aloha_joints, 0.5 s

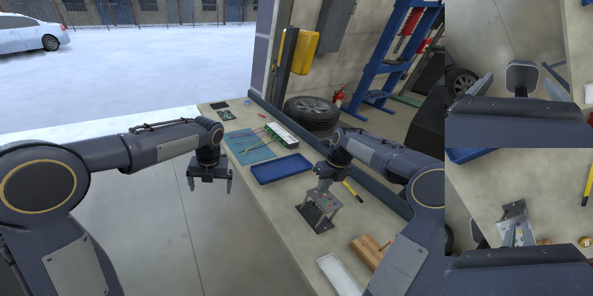R joints 6 31 -4 75 -19 72 -17, 533 -336 151, 0 0 -100, 24 -97 0, 15. L joints -25 25 3 91 -19 75 34, 438 80 215, 0 0 -100, 0 -100 0, 110. Torso joints 479. Base. Camera 60 7 685, 78 7 -62, 9 -100 0
[-0.439, 0.428, 0.047, 1.584, -0.340, 1.313, 0.601, 1.00, 0.103, 0.548, -0.070, 1.304, -0.324, 1.249, -0.304, 0.13, 0.479, 0.000, 0.000, 0.000]

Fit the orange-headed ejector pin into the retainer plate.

[-0.439, 0.428, 0.047, 1.584, -0.340, 1.313, 0.600, 1.00, 0.242, 0.369, -0.101, 1.471, -0.313, 1.204, -0.475, 0.17, 0.479, 0.000, 0.000, 0.000]
